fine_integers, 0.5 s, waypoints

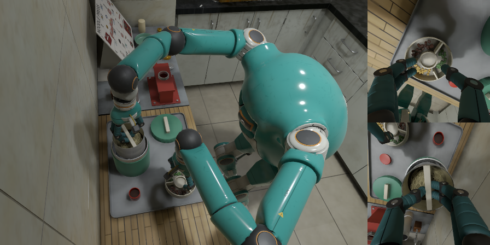R 589 49 186, 4 5 -100, 93 35 6, 5, tips 0 -12 145, 12 10 147, -12 10 147. L 427 165 59, 1 0 -100, 52 -86 1, 49, tips 0 34 146, 12 -33 146, -12 -33 146. Base. Camera 557 506 869, -18 -57 -80, -98 20 8
58913,4931,18598,17817,25772,1044,535,0,-1239,14473,1152,1001,14659,-1151,1011,14659,42706,16485,5905,30216,8396,93,4922,0,3370,14551,1151,-3262,14646,-1152,-3261,14646,0,0,0

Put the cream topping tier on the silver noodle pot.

58955,4890,11020,17837,25800,861,0,0,1689,12721,1152,-1468,13336,-1152,-1478,13370,42829,16523,2672,30188,8422,65,4035,0,2870,14551,1152,-2762,14646,-1151,-2761,14646,4,10,0
